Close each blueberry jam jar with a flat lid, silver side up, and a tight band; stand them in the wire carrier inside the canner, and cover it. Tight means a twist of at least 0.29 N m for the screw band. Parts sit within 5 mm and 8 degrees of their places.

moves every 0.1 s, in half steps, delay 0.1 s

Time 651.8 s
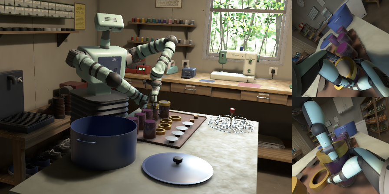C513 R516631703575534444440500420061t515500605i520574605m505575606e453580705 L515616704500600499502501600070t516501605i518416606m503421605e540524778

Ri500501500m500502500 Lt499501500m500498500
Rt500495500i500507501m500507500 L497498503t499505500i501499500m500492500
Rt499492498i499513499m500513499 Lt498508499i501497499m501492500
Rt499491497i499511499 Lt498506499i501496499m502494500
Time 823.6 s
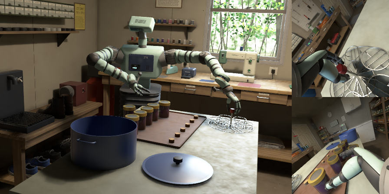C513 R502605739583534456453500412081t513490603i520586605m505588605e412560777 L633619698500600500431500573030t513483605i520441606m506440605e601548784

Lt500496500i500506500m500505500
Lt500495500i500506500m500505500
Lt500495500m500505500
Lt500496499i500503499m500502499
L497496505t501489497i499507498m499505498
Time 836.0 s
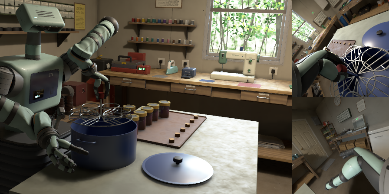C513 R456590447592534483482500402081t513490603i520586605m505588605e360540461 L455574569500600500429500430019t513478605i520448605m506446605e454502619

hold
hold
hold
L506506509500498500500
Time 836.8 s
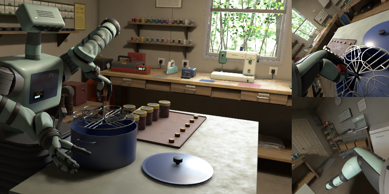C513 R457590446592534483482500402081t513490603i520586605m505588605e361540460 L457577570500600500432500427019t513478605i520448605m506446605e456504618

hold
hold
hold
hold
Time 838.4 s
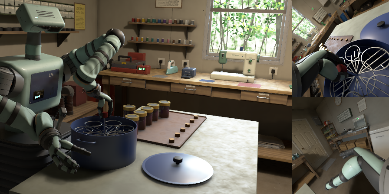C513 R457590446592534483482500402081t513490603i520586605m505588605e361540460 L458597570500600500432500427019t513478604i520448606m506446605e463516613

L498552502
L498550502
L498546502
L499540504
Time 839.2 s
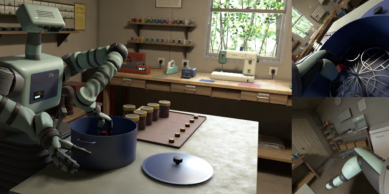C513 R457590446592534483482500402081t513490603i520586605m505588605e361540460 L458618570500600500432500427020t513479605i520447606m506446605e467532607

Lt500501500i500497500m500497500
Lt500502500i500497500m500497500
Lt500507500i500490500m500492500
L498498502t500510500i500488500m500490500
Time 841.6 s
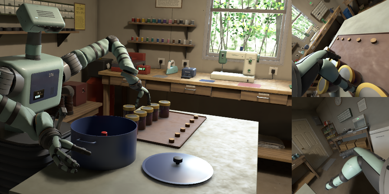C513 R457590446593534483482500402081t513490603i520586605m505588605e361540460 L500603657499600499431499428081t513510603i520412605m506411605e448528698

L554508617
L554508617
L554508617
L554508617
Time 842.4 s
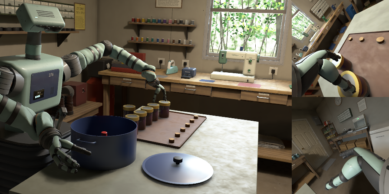C513 R458590446592534483482500402081t513490603i520586605m505588605e361540460 L525608708499600499430498429081t513510603i520412605m506411605e441534706

L532502569
L520500545
L509498525503500497500
L502496510
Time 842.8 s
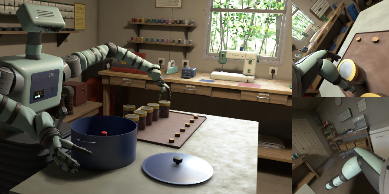C513 R458590446592534483482500402081t513490603i520586605m505588605e361540460 L532609723499600499429499429081t513510603i520412605m506411605e446537703

hold
hold
hold
hold
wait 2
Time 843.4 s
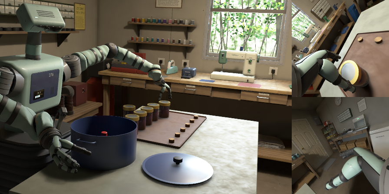C513 R458590446592534483482500402081t513490603i520586605m505588605e361540460 L533609724500600500429500429081t513510603i520412605m506411605e447537703

L497496497
hold
hold
hold
L496514499
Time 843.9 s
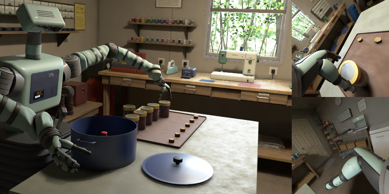C513 R458590446592534483482500402081t513490603i520586605m505588605e361540460 L533609724500600500429500429081t513510603i520412605m506411605e447537703

L496528499
L496528499
L498520498t500493501i500503500m500504500
L496508499t500491501i500505500m500506500
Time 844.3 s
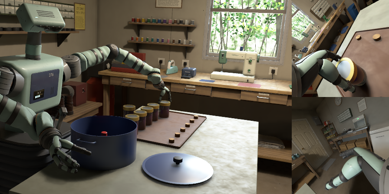C513 R458590446592534483482500402081t513490603i520586605m505588605e361540460 L533615724500600500429500429081t513510603i520412605m506411605e448538702

L496500499t500492501i500505501m500506501
Lt500494500i500497499m500506500
Lt500499500m500506500
Lm500505500
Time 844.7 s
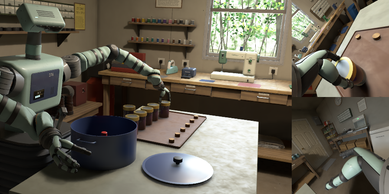C513 R457590446592534483482500402081t513490603i520586605m505588605e361540460 L532616724501600500429500429072t513501604i520415606m506419605e449539702

Lt500492501i500502501m500503501
Lt500478500i500509502m500509500
Lt501465497i499515503m499516499
L498496500t502463494i499515502m499519498
L500492500
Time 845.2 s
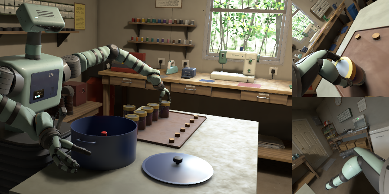C513 R457590446593534483482500402081t513490603i520586605m505588605e361540460 L532616724500600500429500429067t513498605i520417606m505419605e449539702

L498474500m500520498
L498446500t501465494
L498412498
L495384495500502500500
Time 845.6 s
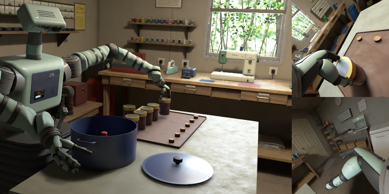C513 R458590447592534483482499402081t513490603i520586605m505588605e361540460 L533609724500600500429500429066t514497605i520418606m505419605e447537703

L486380474500508500500
L479388449500516500500
L470418421500528500500
L461450396500536500500
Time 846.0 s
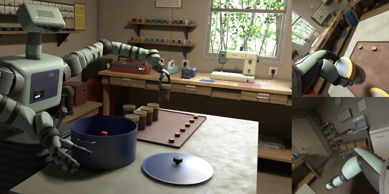C513 R458590446593534483482500402081t513490603i520586605m505588605e361540460 L530585716501600500423500436066t513497605i520418606m505419605e438533707

L456468383500540502500
L455478381498540502500
L453482379498540500500e484508510
L453482379498542500500
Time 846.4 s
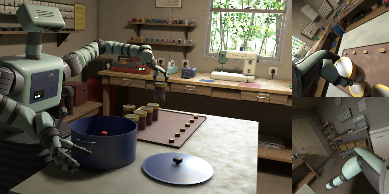C513 R458590446592534483482500402081t513490603i520586605m505588605e361540460 L521580691500600501408501461066t513497605i520418606m505419605e430533711

L455480379498542500500
L453482379498542502500
L453482379498542502500
L453482379498542500500
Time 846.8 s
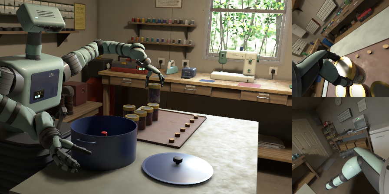C513 R458590446592534483482500402081t513490603i520586605m505588605e361540460 L511577664500600501400500492066t513497605i520418606m505419605e430533711

L453482379498542500500
L453484379498542500500
L453484381498542500500
L453482379498542500500e550468456
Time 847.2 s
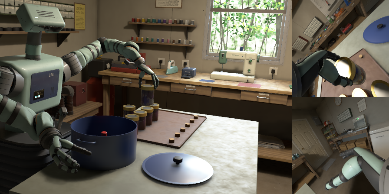C513 R458590446592534483482500402081t513490603i520586605m505588605e361540460 L502575638501600501403500524066t513497605i520418606m505419605e436530707

L453482379498542500500e552462448
L453482381498542500500e553464441
L453484381498542502500e555466433
L453484381498540500500e553468425
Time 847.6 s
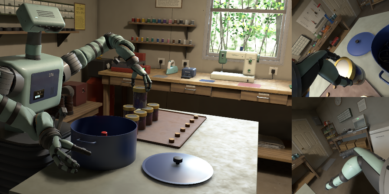C513 R458590446592534483482500402081t513490603i520586605m505588605e361540460 L492572611500600501415500553066t513497605i520418606m505419605e448523696

L453484381498540500500e552472419
L451490382498542500500e551480413
L456518391498538500500e549492414
L461552408496532501500e547510418
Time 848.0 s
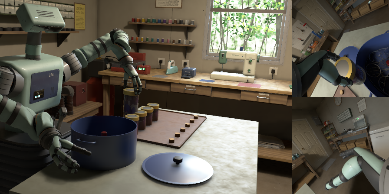C513 R458590446592534483482500402081t513490603i520586605m505588605e361540460 L483571585500600501435499576066t513497605i520418606m505419605e459516679

L477584444496522501500
L489606478
L493604497t500465494i498513502m501521497
L495584503
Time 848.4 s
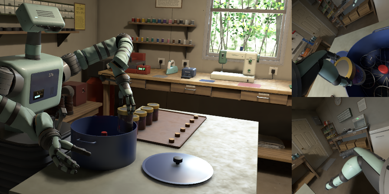C513 R457590446592534483482500402081t513490603i520586605m505588605e361540460 L479592574500600501445499584066t513497605i520418606m505419605e469522665

L495556503
L496530501
L496512501
hold
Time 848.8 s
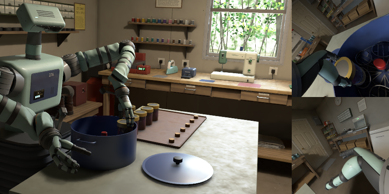C513 R457590446592534483482500402081t513490603i520586605m505588605e361540460 L479603574500600500445500584066t512497605i520418606m506419605e473530663

hold
hold
hold
hold
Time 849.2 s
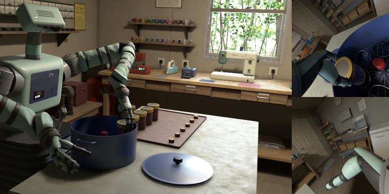C513 R457590446592534483482500402081t513490603i520586605m505588605e361540460 L479604574500600500445500584066t512497605i520418606m506419605e473530663

hold
L499494504
L501494504t503465495
hold
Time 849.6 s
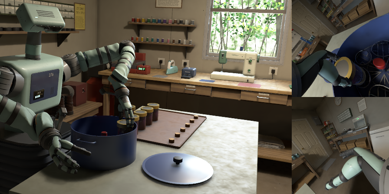C513 R457590446592534483482500402081t513490603i520586605m505588605e361540460 L479604575500600500445500584066t512497605i520418606m506419605e473530663

hold
hold
hold
L493500504
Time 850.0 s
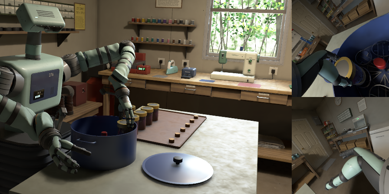C513 R457590446592534483482500402081t513490603i520586605m505588605e361540460 L479604575500600500445500584066t513497605i520418606m506419605e473530663

L489510505
L491524504
L497534503
L498532500
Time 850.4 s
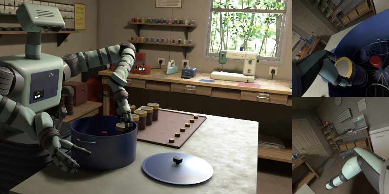C513 R457590446593534483482500402081t513490603i520586605m505588605e361540460 L478608575500600500445500584066t513497605i520418606m506419605e474533663

L496528501t501474498i498510502m500515499
L497520503t500491500i499503501m500505500
L498510502t500501500i500499500m500499500
Lt500501500
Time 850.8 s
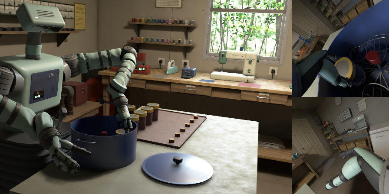C513 R458590446592534483482500402081t513490603i520586605m505588605e361540460 L478615575500600500445500584068t513498605i519417606m505419605e475538661

Lt500501500i500499500m500498500
Lt500501500m500497500
Lt500506500i500499500m500494500
Lt500509499i500497499
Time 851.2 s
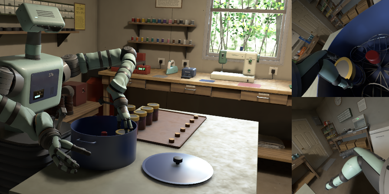C513 R457590446593534483482500402081t513490603i520586605m505588605e361540460 L478615575500600500445500584073t513501605i520416606m505416605e475538661

L498494502i500496499
L498474502
L499450504i500497499
L505424513500498500500
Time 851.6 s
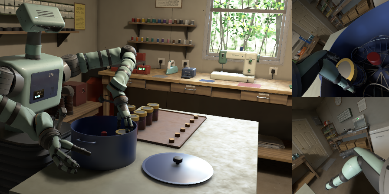C513 R457590446592534483482500402081t513490603i520586605m505588605e361540460 L478611575500600500445500584081t512509604i520412605m505412605e475537661

L516408527500492500500
L538426559500482500500e462454560
L556458588500474500500
L565486600500470500500
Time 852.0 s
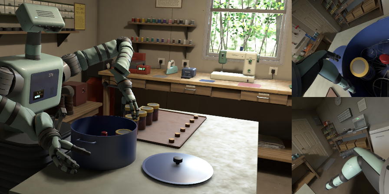C513 R457590446593534483482500402081t513490603i520586605m505588605e361540460 L484595584500600499437500578081t512510603i520411604m505412605e468526671

L568504604502468500500
L568512606502466500500
L568512606500466500500
L562512607502466500500
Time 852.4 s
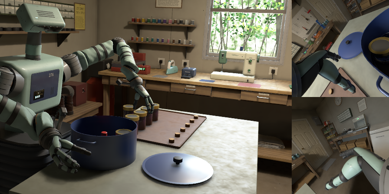C513 R458590446593534483482500402081t513490603i520586605m505588605e361540460 L500597607500600499420500560081t512510603i520411604m505412605e460528687

L555512611502466500500
L550514614502466500500
L542514616502464500500
L534512617502462500500
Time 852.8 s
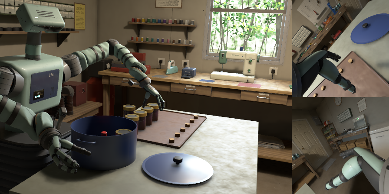C513 R457590446593534483482500402081t513490603i520586605m505588605e361540460 L512600632499600499407500537081t512510603i520411604m505412605e451531698

L527512621502462498500
L517512623502464498500
L509512623500464500500
L500514623500462500500
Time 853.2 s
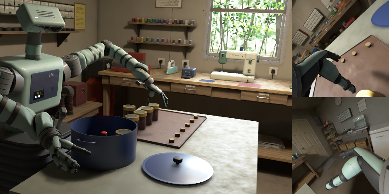C513 R457590446593534483482500402081t513490603i520586605m505588605e361540460 L517603659500600499400500509081t512510603i520411604m505412605e441534706

L495514624502462500500
L490512621502464500500
L489512617502464500500
L490510603502470500500e476508511
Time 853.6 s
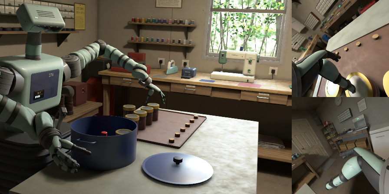C513 R457590446593534483482500402081t513490603i520586605m505588605e361540460 L516607686500600499402500481081t512510603i520411604m505412605e431534711

L492506584502476500500
L494504557502482500500
L495502532502490500500
L497498513500496500500
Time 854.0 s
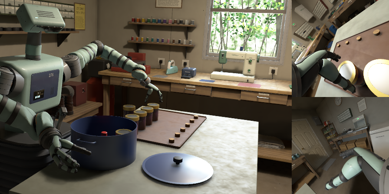C513 R457590446592534483482500402081t513490603i520586605m505588605e361540460 L514609703500600500406500465081t512510603i520411604m505412605e426535713

L498496502500498500500
hold
hold
hold
hold
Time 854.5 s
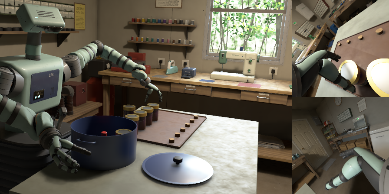C513 R458590446592534483482500402081t513490603i520586605m505588605e361540460 L514609704500600500407500463081t512510603i520411604m505412605e426535713

hold
L498496498
hold
L498496498
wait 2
L498514502
L501530504
L500528502
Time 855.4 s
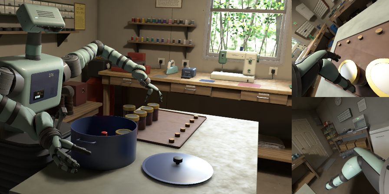C513 R457590446593534483482500402081t513490603i520586605m505588605e361540460 L514611704500600500407500463081t512510603i520411604m505412605e427535713

L498520500t500498501i500502501m500502500
L496510501t500496501i500505501m500504500
Lt500496501m500505500
Lt500496501i500505500m500505500
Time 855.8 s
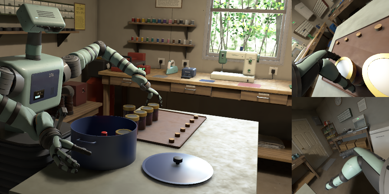C513 R458590446592534483482500402081t513490603i520586605m505588605e361540460 L514616704500600500407500463081t512508604i520413605m505413605e429536712

Lt500496500i500505500m500505500
Lm500505500
Li501500500m500505500
Lt500502500i500501500m500501500
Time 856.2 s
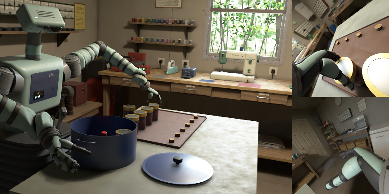C513 R457590446592534483482500402081t513490603i520586605m505588605e361540460 L514616704500600500407500463072t512504605i520419605m505419605e429536712

Lt500490502i500507501m500506500
Lt501475502i499514501m500512499
Lt502464500i499518501m500517498
Lt501467499i499518500m500517498
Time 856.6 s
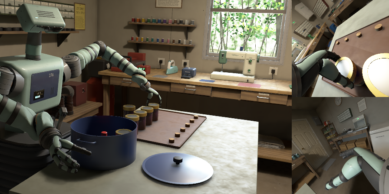C513 R458590446592534483482500402081t513490603i520586605m505588605e361540460 L514616704500600500407500463068t513501606i520421606m505421605e429536712

L498494500i498519500m500519498
L498472500
L498444500
L498412498
